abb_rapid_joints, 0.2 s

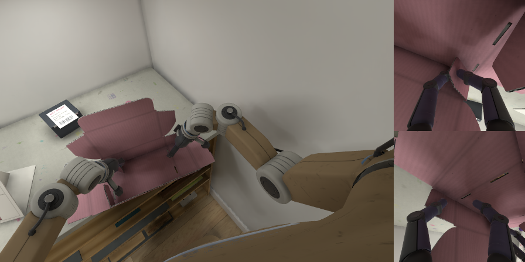R joints 23 4 -8 77 -52 -65 -70, 483 -145 43, 37 28 -88, -65 76 -3, 51, tips 0 -33 146, 0 35 148. L joints 26 4 -40 76 -17 -64 -14, 490 73 37, 49 -16 -86, -23 92 -30, 0, tips 0 2 141, 0 -10 147. Torso joints 592. Base. Head -27 52. Camera 80 -34 655, 55 -28 -79, -46 -89 0
T_ROB_R: MoveAbsJ [22.9,3.6,-8.2,77.2,-52.0,-64.7,-69.5], vmax, fine, tool0;
T_ROB_R: g_MoveTo 50.9;
T_ROB_R: Set_thumb [0.0,-32.6,146.3];
T_ROB_R: Set_index [0.0,34.8,147.7];
T_ROB_L: MoveAbsJ [26.0,3.5,-39.6,76.3,-16.5,-64.1,-14.5], vmax, fine, tool0;
T_ROB_L: g_MoveTo 0.0;
T_ROB_L: Set_thumb [0.0,2.4,141.5];
T_ROB_L: Set_index [0.0,-10.4,147.5];
Set_torso [592.0];
Set_base [0.0,0.0,0.0];
Set_head [-27.2,51.8];

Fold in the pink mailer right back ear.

T_ROB_R: MoveAbsJ [22.5,7.6,-7.6,79.0,-51.3,-63.1,-72.2], vmax, fine, tool0;
T_ROB_R: g_MoveTo 48.2;
T_ROB_R: Set_thumb [0.0,-32.8,146.3];
T_ROB_R: Set_index [0.0,32.4,147.1];
T_ROB_L: MoveAbsJ [26.3,3.1,-39.9,73.7,-16.8,-62.5,-15.0], vmax, fine, tool0;
T_ROB_L: Set_thumb [0.0,-16.6,130.2];
T_ROB_L: Set_index [0.0,30.3,118.7];
Set_torso [591.0];
Set_base [-0.1,0.0,0.0];
